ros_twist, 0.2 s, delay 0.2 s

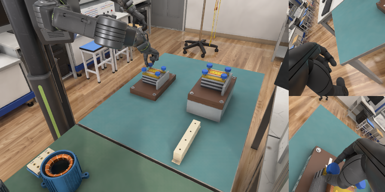R 475 -82 109, 0 0 -100, 77 64 0, 14, tips 15 21 105, 12 58 106, 6 37 59, -8 34 54, -18 34 49. L 453 289 181, 0 0 -100, -93 38 0, 16, tips 14 -20 90, 14 -59 92, 5 -36 62, -8 -34 55, -18 -33 50. Base. Camera 354 -1074 617, 7 81 -58, 99 -11 -3

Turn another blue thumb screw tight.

right_twist: {linear: {x: 0.000, y: 0.000, z: 0.000}, angular: {x: 0.00, y: 0.00, z: 0.00}}
right_gripper: {position: 0.007}
right_thumb: {thumb_x: -0.044, thumb_y: 0.032, thumb_z: -0.002}
right_index: {index_x: 0.041, index_y: -0.029, index_z: -0.002}
right_middle: {middle_x: 0.000, middle_y: 0.000, middle_z: 0.000}
right_ring: {ring_x: 0.000, ring_y: 0.000, ring_z: 0.000}
right_little: {little_x: 0.000, little_y: 0.000, little_z: 0.000}
left_twist: {linear: {x: 0.000, y: 0.000, z: 0.000}, angular: {x: 0.00, y: 0.00, z: 0.00}}
left_gripper: {position: 0.015}
left_thumb: {thumb_x: 0.000, thumb_y: 0.000, thumb_z: 0.000}
left_index: {index_x: 0.000, index_y: 0.000, index_z: 0.000}
left_middle: {middle_x: 0.000, middle_y: 0.000, middle_z: 0.000}
left_ring: {ring_x: 0.000, ring_y: 0.000, ring_z: 0.000}
left_little: {little_x: 0.000, little_y: 0.000, little_z: 0.000}
cmd_vel: {linear: {x: 0.000, y: 0.000}, angular: {z: 0.00}}
